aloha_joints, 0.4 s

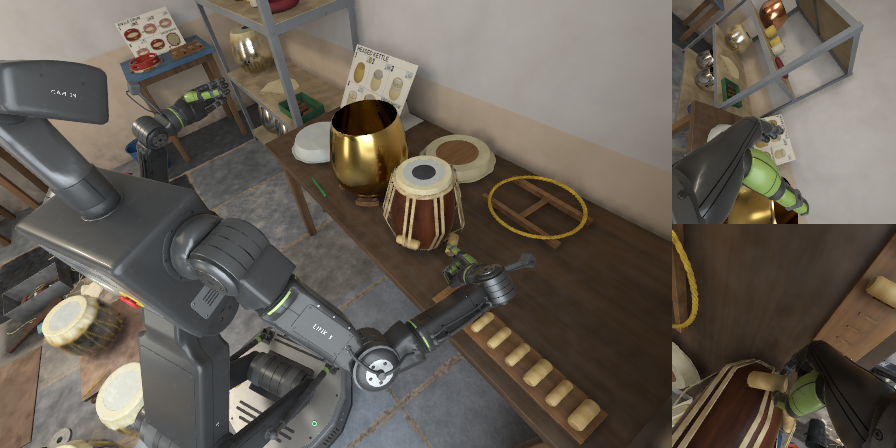R joints -5 39 34 74 77 -81 95, 415 -511 89, 72 67 -15, -3 -19 -98, 10, tips 15 30 124, 16 66 125, 7 45 62, -10 43 55, -22 42 51. L joints 29 28 -8 140 18 -71 126, 491 159 491, 65 -75 11, -76 -63 17, 96, tips 15 12 123, 21 -106 124, 4 -106 125, -13 -107 122, -28 -104 102. Torso joints 422. Base. Camera -114 -544 821, 54 40 -74, 41 -89 -17
[0.506, 0.488, -0.148, 2.450, 0.320, -1.239, 2.191, 1.00, 0.015, 0.012, 0.123, 0.021, -0.106, 0.124, 0.004, -0.106, 0.125, -0.013, -0.107, 0.122, -0.028, -0.104, 0.102, -0.079, 0.679, 0.595, 1.290, 1.349, -1.417, 1.652, 0.11, 0.015, 0.030, 0.124, 0.016, 0.066, 0.125, 0.007, 0.045, 0.062, -0.010, 0.043, 0.055, -0.022, 0.042, 0.051, 0.422, 0.000, 0.000, 0.000]

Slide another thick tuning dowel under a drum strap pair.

[0.506, 0.488, -0.148, 2.450, 0.320, -1.239, 2.191, 1.00, 0.015, 0.012, 0.123, 0.021, -0.106, 0.124, 0.004, -0.106, 0.125, -0.013, -0.107, 0.122, -0.028, -0.104, 0.102, -0.004, 0.692, 0.523, 1.268, 1.303, -1.400, 1.707, 0.00, 0.018, 0.051, 0.117, 0.019, 0.046, 0.118, 0.007, 0.045, 0.062, -0.010, 0.044, 0.055, -0.022, 0.042, 0.050, 0.422, 0.000, 0.000, 0.000]
